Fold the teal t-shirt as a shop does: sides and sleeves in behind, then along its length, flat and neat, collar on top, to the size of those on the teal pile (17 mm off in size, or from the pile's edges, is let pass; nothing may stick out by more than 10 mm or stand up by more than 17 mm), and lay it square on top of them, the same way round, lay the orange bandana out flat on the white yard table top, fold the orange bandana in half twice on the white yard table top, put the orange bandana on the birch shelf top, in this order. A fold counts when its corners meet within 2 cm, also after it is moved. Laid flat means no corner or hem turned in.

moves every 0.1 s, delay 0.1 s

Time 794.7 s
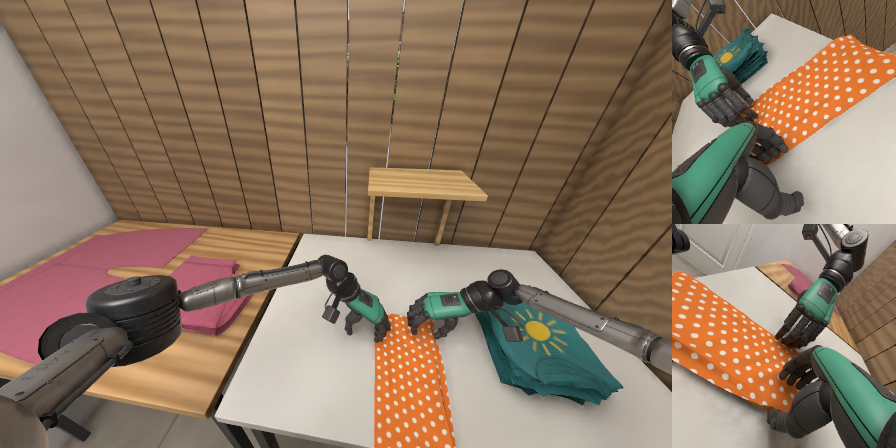C531 R557630339484599503403483518043t514519625i521576625m504577625r488577622l472578609e608557262 L516631337490600502402490515056t515488624i521418625m504417625r487417622l472415609e429562299

R503500500
R503498500t502500499
R503495501t501498500e502495501
R501492502
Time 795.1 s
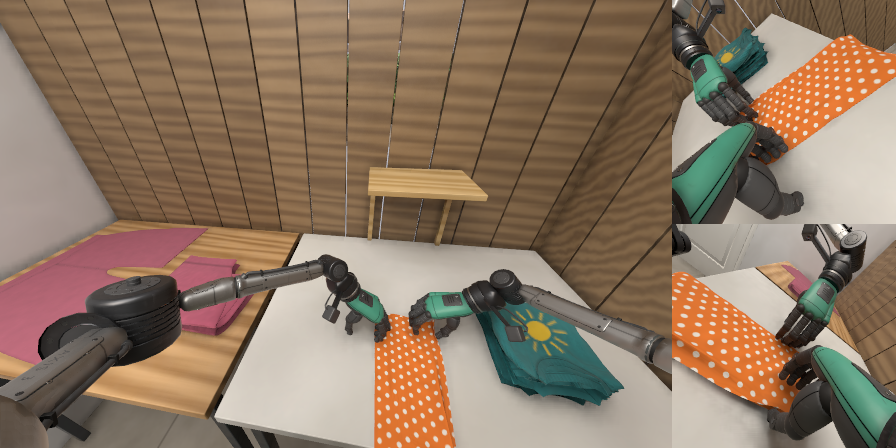C531 R558630338483599503403483518042t515519624i521576625m504577625r488577622l472578609e608557261 L516631337490600502402490515056t515488624i521417625m505418625r487417622l472415609e429562299

R500490503 Lm500499500
R499492502
R499494503 Lm499499500
R497497503
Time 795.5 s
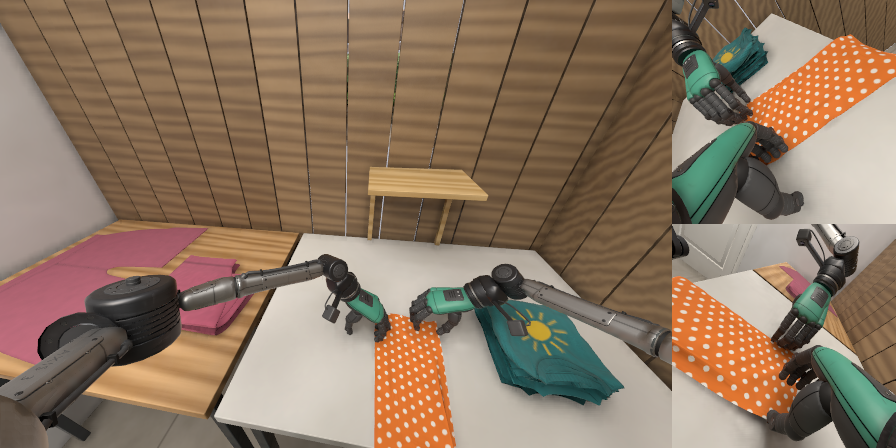C531 R558627339483598503403483518043t515518624i521576625m504577625r488577622l472578609e609555261 L516631337490600502402490515056t515488624i521417625m504418625r487417622l472415609e429562299

R494498504
R493501504
R495502504
R498505502 Li500501500
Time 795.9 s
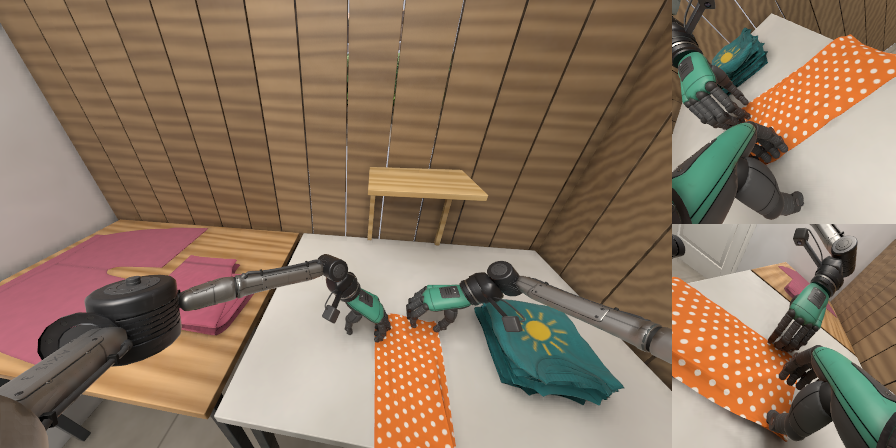C531 R556626341483598503403483518043t515518624i521576625m504577625r488577622l472578609e608555263 L516631337490600501402490515056t515488624i521417625m504418625r487417622l472415609e429562299

R501507501
R503508500
R503506499 Lm500499501
R503504499
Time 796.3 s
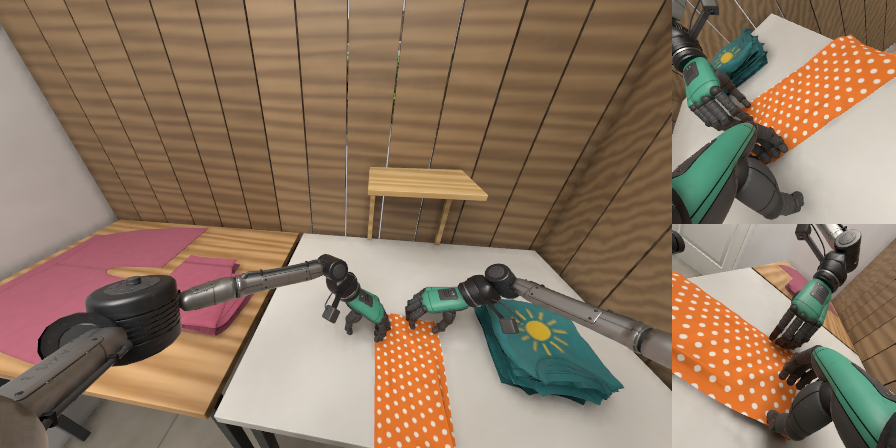C531 R557629341483598503403483518043t515518624i521576625m504577625r488577622l472578609e606557263 L516631337490600501402490515056t515488624i521418625m504418625r487417622l472415609e429562299

R503503499
hold
hold
hold
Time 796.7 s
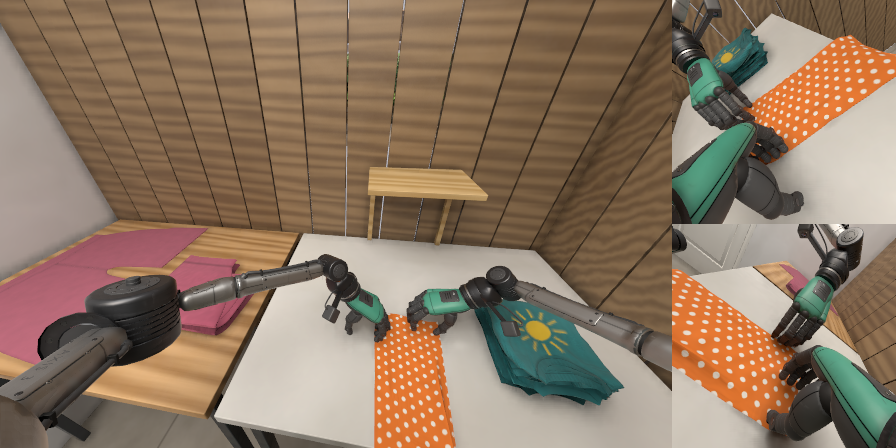C531 R557630341483598503403483518043t515518624i521576625m504577625r488577622l472578609e606557263 L516631337490600502402490515055t515488624i521418625m504418625r487417622l472415609e429562299

R501499500
R502499500
R504499500
R504499500
R504500500 Lm501498500
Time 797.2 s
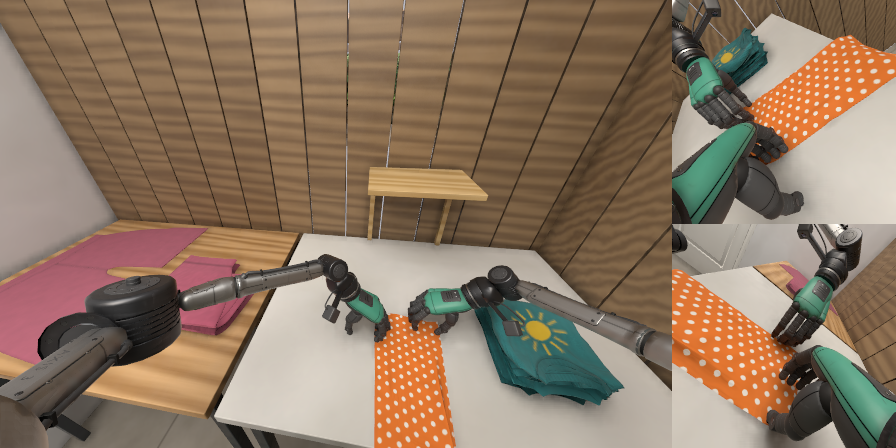C531 R559630341483598503403483518043t515518624i521576625m504577625r488577622l472578609e607557263 L516631337490600502402490515055t515488624i521418625m504418625r487417622l472415609e429562299

R503501500
R502503499
R501502499
R501501500 L500501500m500499501
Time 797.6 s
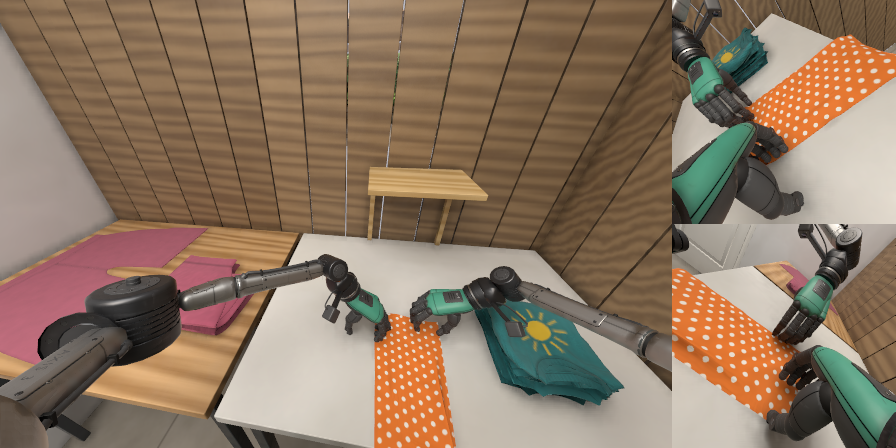C531 R560630340483598503403483518043t515518624i521576625m504577625r488577622l472578609e607557263 L516631337490600502402490515056t515488624i521418625m505417625r487417622l472415609e429562299

Rt500499500 L501501500
hold
R500501500t499498500 L502502500i500499500m499499501
L503502499m499498501
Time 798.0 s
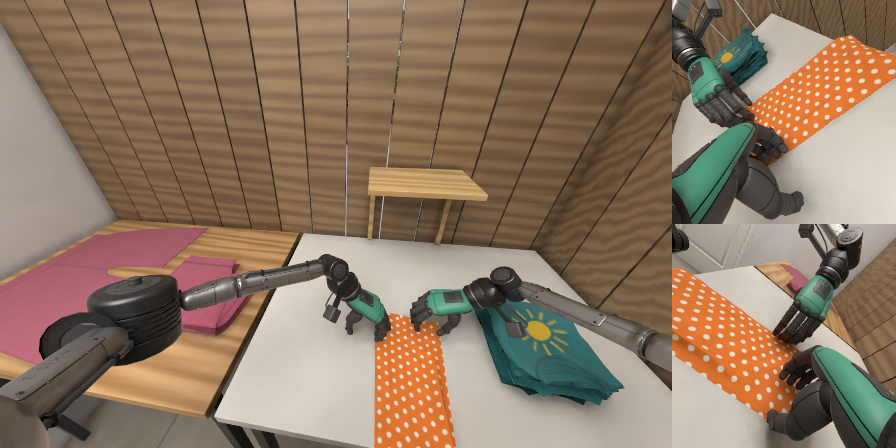C531 R560630341483598503403483518043t515518624i521576625m504577625r488577622l472578609e607557263 L516631337490600501402490515055t515488624i521418625m505418625r487417622l472415609e429562299

L503501499
L503501499
Rt500498501 L503502500m500496500
L504502500
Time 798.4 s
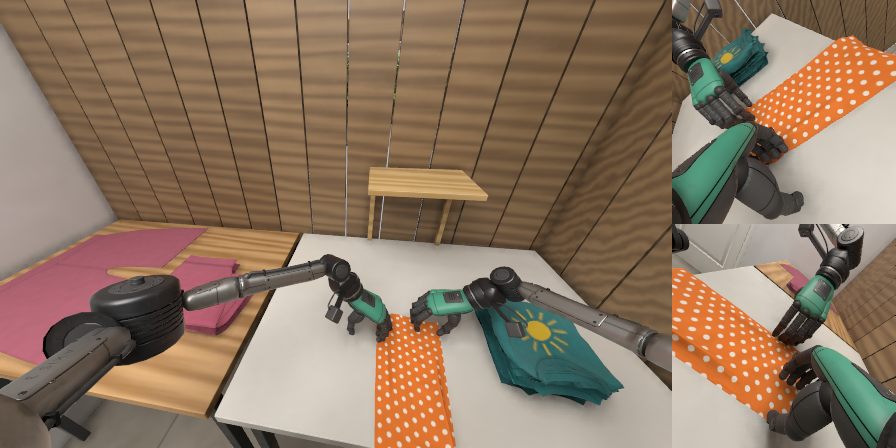C531 R560630341483599503403483518043t515518624i521576625m504577625r488577622l472578609e607557263 L517631337490600502402490515055t515488624i521418625m504419626r487417622l472415609e430562299

Rt499497501 L503502499
L503501499
L503501499
Rt499497500 L503501499
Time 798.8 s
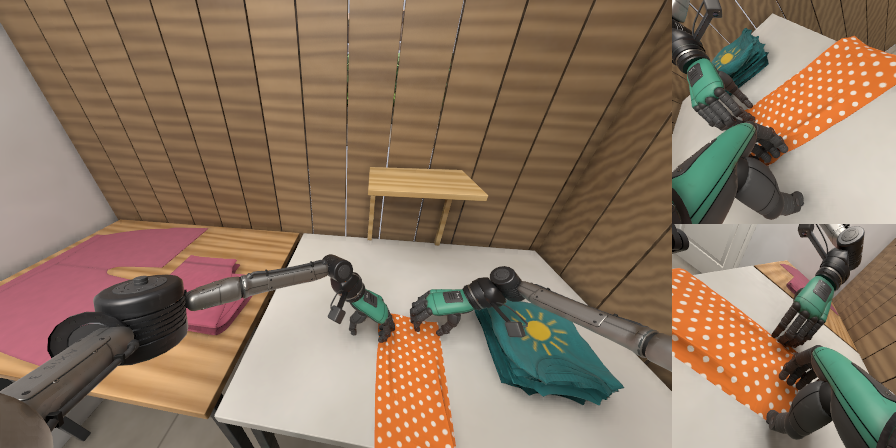C531 R560630341483599503403483518043t515518625i521576625m504577625r488577622l472578609e607557263 L519631337490600502402490515056t515488624i521418625m504417625r487417622l472415609e431562300

L503501499m500498501
Le503496502
Rt499497500 L502501500
hold
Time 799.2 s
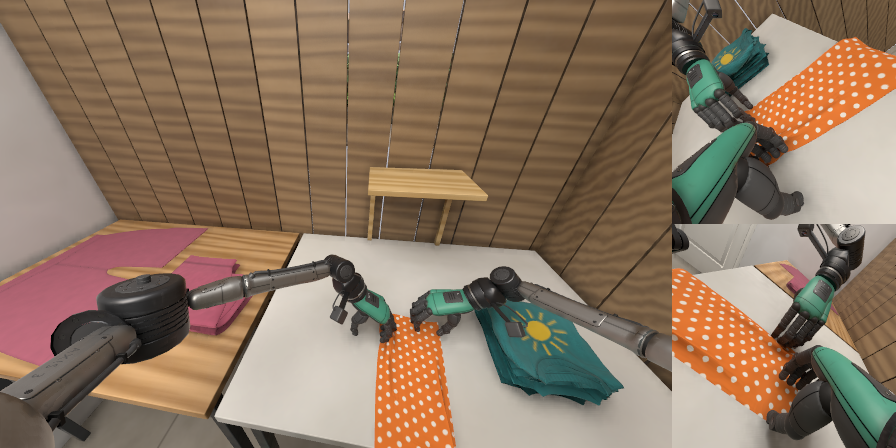C531 R560630341483599503403483518044t515518625i521576625m504577625r488577622l472578609e607557263 L520631337490599502402490515056t515488624i521418625m504417625r487417622l472415609e432562300

hold
hold
R501500500500500499500 L500500500m500498501
L501499500
R501498500500500498500t500497499 L501497501
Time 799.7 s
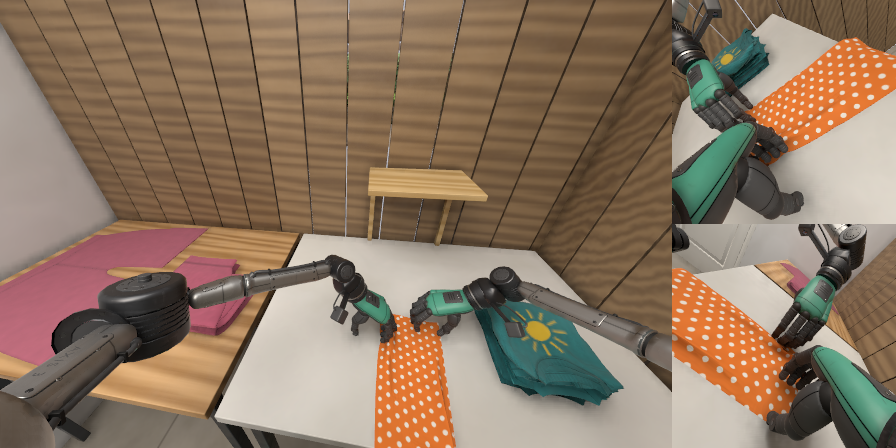C531 R560630341484599503403484518045t515516625i521576625m504577625r488577622l472578609e607557263 L520631337490599501402490515056t515488624i521417625m504417626r487417622l472415609e432561300

R501497500499500497500 L502496502m500499500
R502496500499500495500t501500500 L501497505500500499500m500500499
R502498499499500494500t500502500 L501498506500500497500m500502499
R503498500499500494500 L501499508499500496500
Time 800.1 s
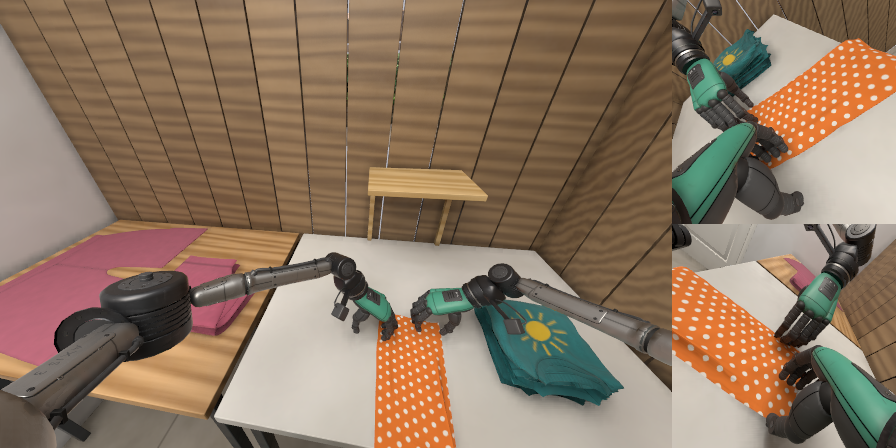C531 R561630340489599502402489518047t515515624i521576625m504577625r488577622l472578609e607556263 L520630338491600501402491515057t515488624i521417625m504416626r487417622l472415609e433561300

R504499500499500494500t500502500 L502499508499500496500
R504500501499500494500 L503500508
R504500501499500494500 L504500507500500498500
R503501500499500495500 L505501504
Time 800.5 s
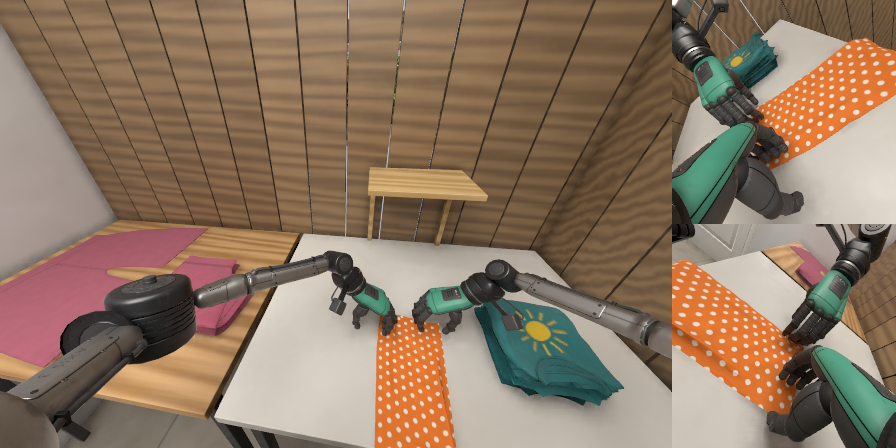C531 R563629341498600501402497518044t515517624i521576625m504577625r488577622l472578609e607554264 L521630341495600500401495515056t515488624i521417625m504417625r487417622l472415609e434562300

R502502499499500497500 L505502503
R501503499 L506503501
R501504499500500499500 L505504500
R501503500e499498502 L503504499
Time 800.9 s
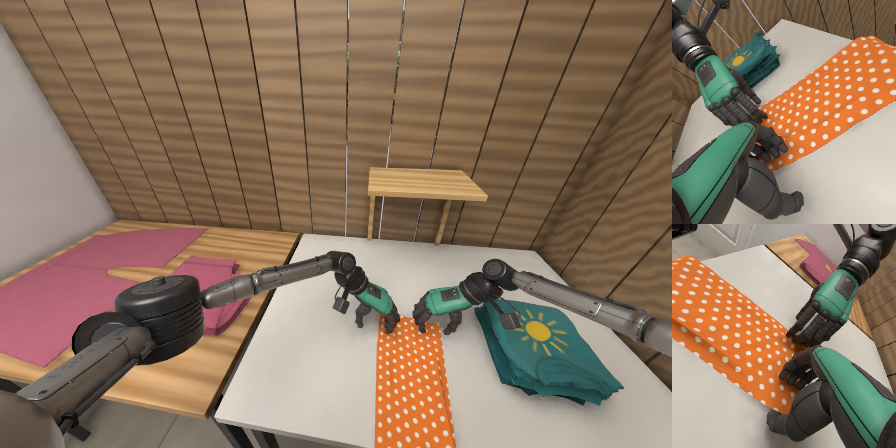C531 R564630340501600500402501518044t515517624i521576625m504577625r488577622l472578609e607553265 L524631342496600500401496515056t515488624i521417625m504417625r487417622l472415609e437563300

R500502500e499498502 L501504499
Re499499502
hold
R501500500 L500502500
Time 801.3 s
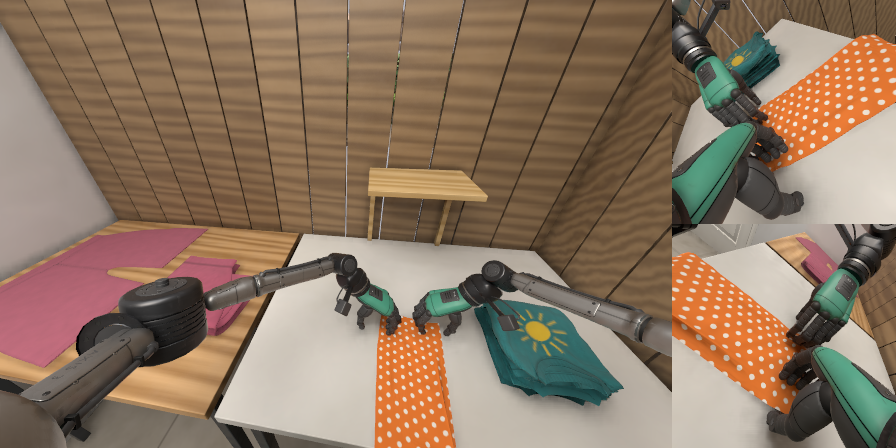C531 R564631340502600500402502518044t515517624i521576625m504577625r488577622l472578609e607553265 L524632342496600501401496515055t515488624i521418625m504418625r487417622l472415609e438563300

R502500500
R503500500 Lm500499501
R504500499
R505500499 Lm500498501
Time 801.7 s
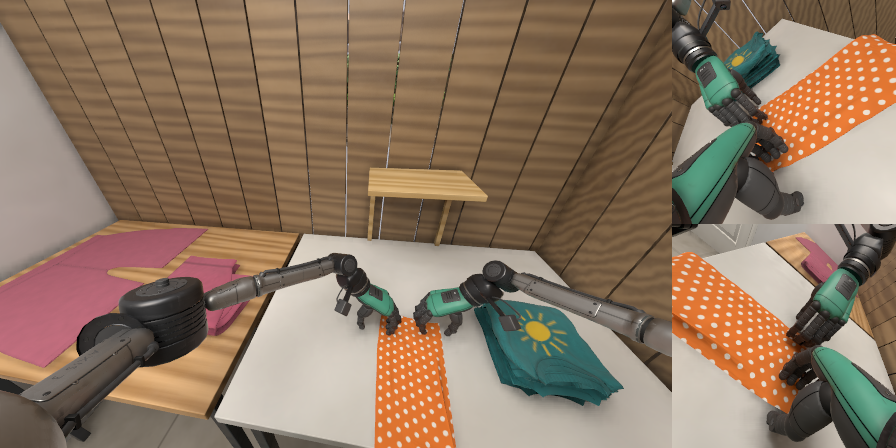C531 R564631340502600500402502518044t515517624i521576625m504577625r488577622l472578609e607553265 L524632342497600501401497515055t515488624i521418625m504419625r487417622l472415609e438564300

R505500499
R505500500
R505500499
R505500499 Lm500497501
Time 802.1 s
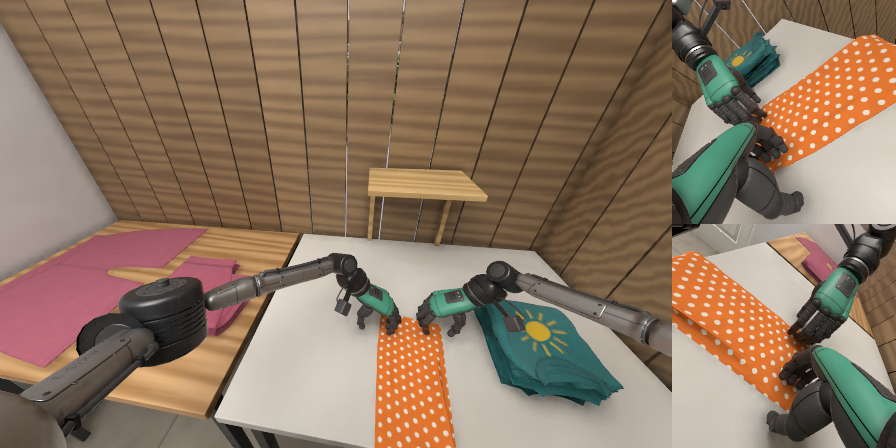C531 R566632340502600500402502518044t515517624i521576625m504577625r488577622l472578609e607553264 L525632342497600501401497515055t515488624i521418625m504419625r487417622l472415609e438564300

R504500499
R503500500
R503500500
R503500500 Li500500501
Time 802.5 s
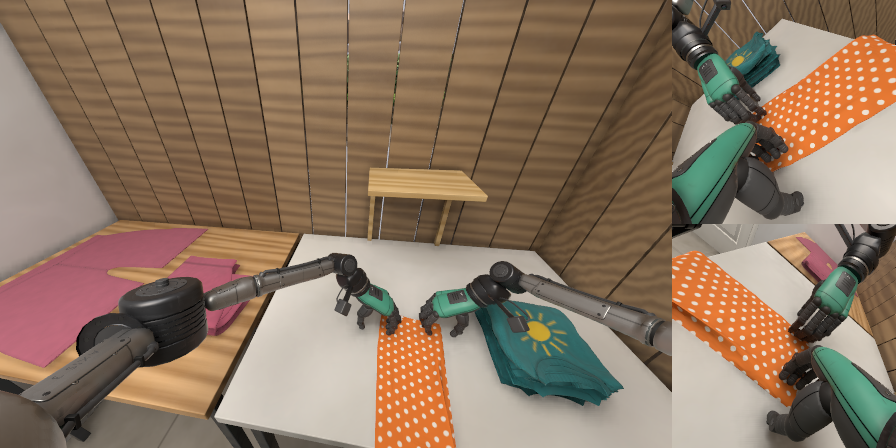C531 R568632340502600500402502518044t515517624i521576625m504577625r488577622l472578609e608553264 L525632342497600501401497515055t515488624i521418625m504419625r487417622l472415609e438564300

Lm500496501
hold
Li500499500
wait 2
L499501500m500498500
L499499500
L498497500i500499499
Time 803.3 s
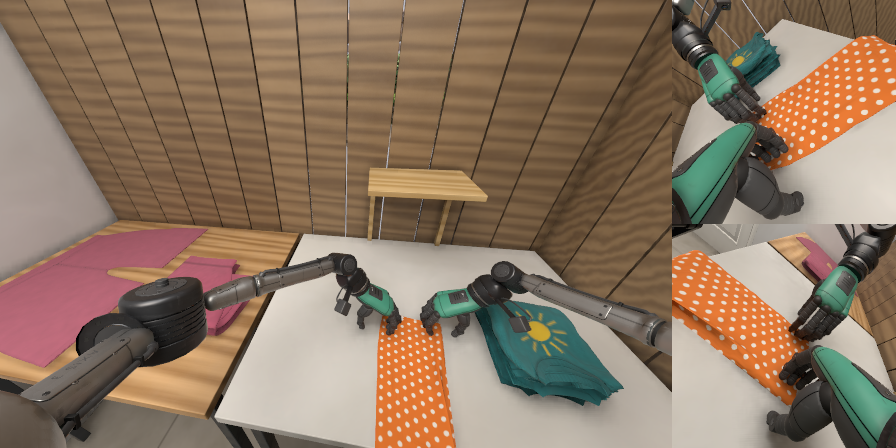C531 R569632340502600500402502518044t515517624i521576625m504577625r488577622l472578609e608553264 L524631342497600501401497515056t515488624i521417626m504417626r487417622l472415609e438563300

Rm500499500 L497495500
L495495500i500500499m500501500
L494497501i500501500m500502500
L493499501
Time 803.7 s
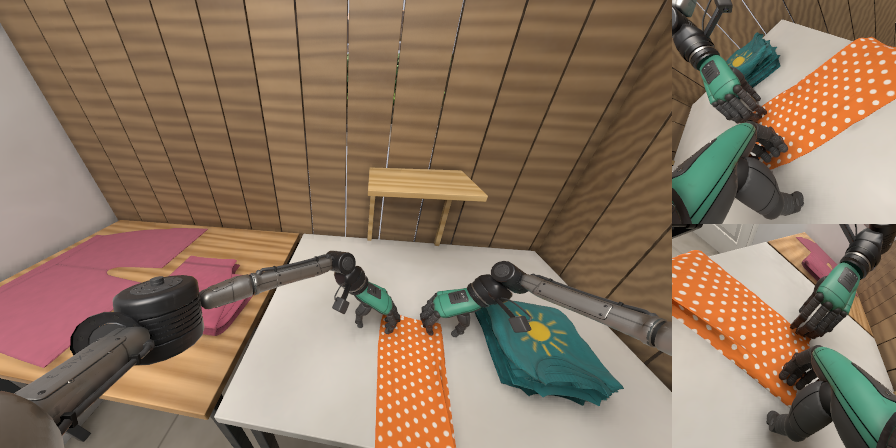C531 R569632340502600500402502518044t515517624i521576625m504576625r488577622l472578609e608553264 L523630342496600501401496515057t515488624i521417625m504416626r487417622l472415609e436563300

L493500501
L494501501
L496502500
Rm500501500
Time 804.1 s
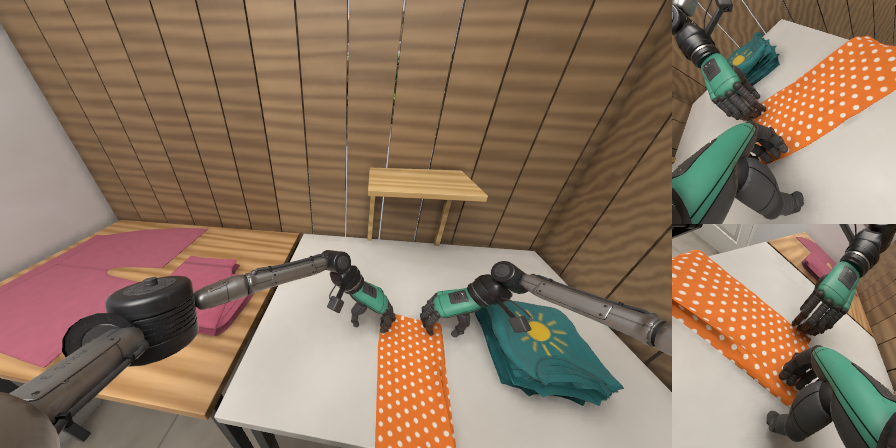C531 R569632340502600500402502518044t515517624i521576625m504576625r488577622l472578609e608553263 L520630343496600500401496515056t515488624i521418625m504417626r487417622l472415609e434563300

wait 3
L500501500
L500502500
L500503500
L500503500
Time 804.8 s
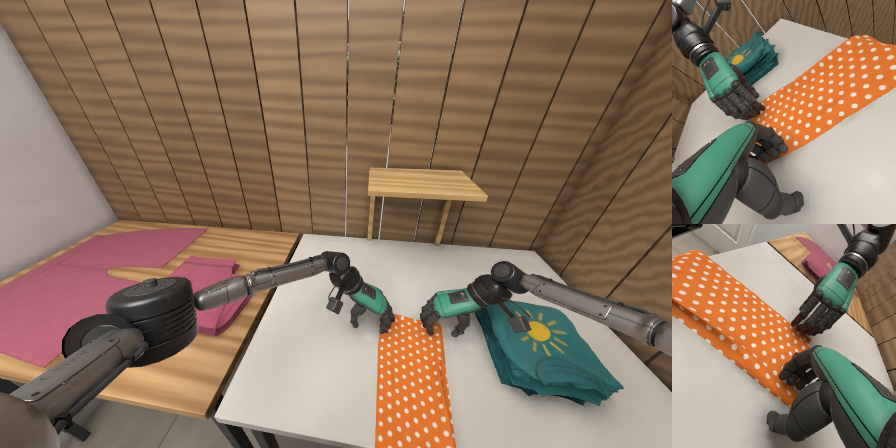C531 R569632340502600500402502518044t515517624i521576625m504577625r488577622l472578609e608553264 L520631343496600500401496515056t515488624i521418625m504417626r487417622l472415609e434563299

hold
L500502500
hold
L501501500
L503501500
